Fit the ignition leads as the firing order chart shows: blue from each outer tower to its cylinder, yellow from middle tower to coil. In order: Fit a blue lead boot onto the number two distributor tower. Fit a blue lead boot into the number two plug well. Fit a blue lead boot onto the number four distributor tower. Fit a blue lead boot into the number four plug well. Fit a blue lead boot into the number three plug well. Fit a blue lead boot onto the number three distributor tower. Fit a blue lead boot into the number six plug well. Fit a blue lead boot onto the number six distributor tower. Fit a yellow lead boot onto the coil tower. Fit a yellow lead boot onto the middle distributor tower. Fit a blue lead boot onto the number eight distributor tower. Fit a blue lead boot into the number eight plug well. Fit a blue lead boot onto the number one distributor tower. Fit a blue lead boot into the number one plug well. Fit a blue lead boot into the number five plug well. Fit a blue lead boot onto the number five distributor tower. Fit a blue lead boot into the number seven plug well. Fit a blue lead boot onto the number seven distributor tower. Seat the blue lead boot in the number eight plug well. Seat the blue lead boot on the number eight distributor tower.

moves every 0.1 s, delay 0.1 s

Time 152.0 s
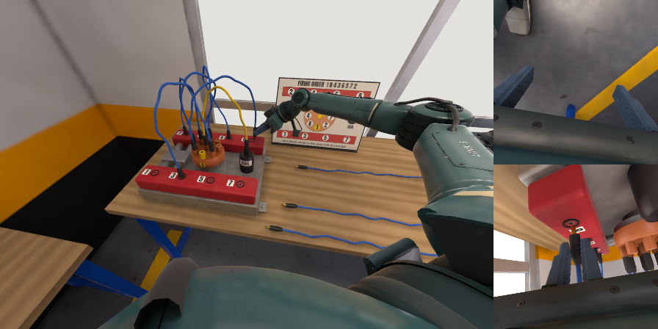C544 R506592395434571525466502406015e588543322 L408727203500600500406500465110e395598199 E480543

hold
R500500500
hold
hold
R496501498
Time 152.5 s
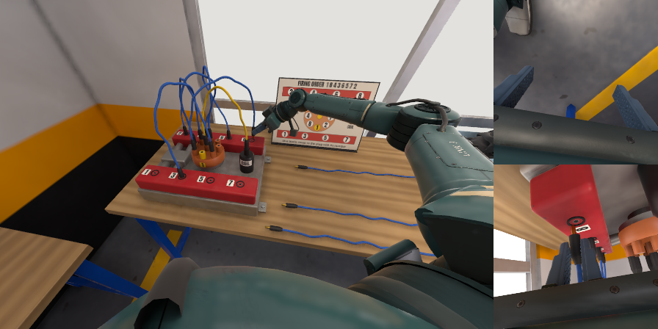C544 R506593396434571525466502406015e587544322 L408727203500600500406500465110e395598199 E480543

R494501497
R495502498
R498502500
R500503500
R500504500
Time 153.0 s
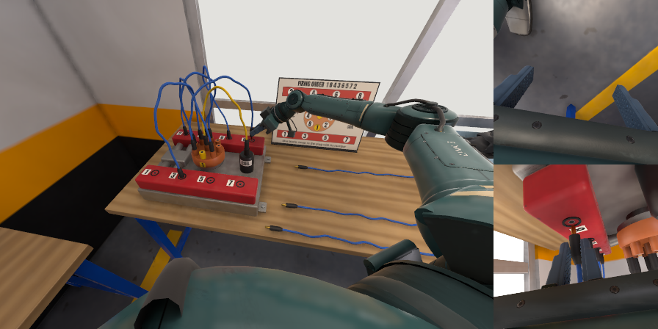C544 R504594396434571525466502406015e586544323 L408727203500600500406500465110e395598199 E480543

R500507500
R500509500
R500506500
hold
hold
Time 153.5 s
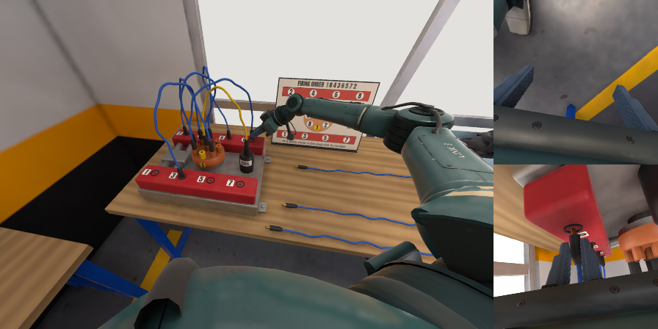C544 R504596396433570526466502406015e586546323 L408727203500600500406500465110e395598199 E480543

R500510500
R501516499
R501517499
R501518499e498503500
R501518500
